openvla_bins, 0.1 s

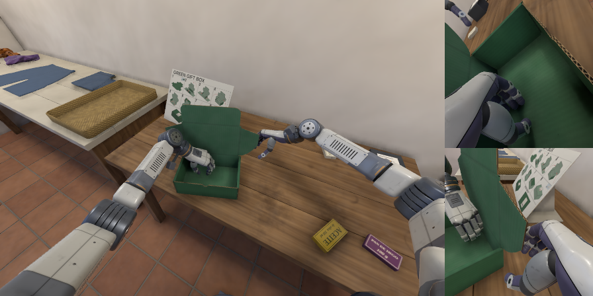R 141 13 713, -51 74 44, -51 -67 53, 43, tips 15 18 124, 21 76 125, 4 76 125, -13 76 121, -27 78 109. L -87 108 774, 1 66 76, -100 -2 3, 25, tips 17 -28 123, 21 -67 124, 4 -68 125, -13 -69 122, -27 -71 109. Base. Head -7 45. Camera 639, 0 -71 -70

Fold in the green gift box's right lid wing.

126 133 122 127 133 131 114 128 128 128 128 128 128 128 128 128 128 128 128 128 128 128 128 128 128 128 128 128 64 128 128 128 128 128 128 128 128 128 128 128 128 128 128 128 128 128 128 128 128
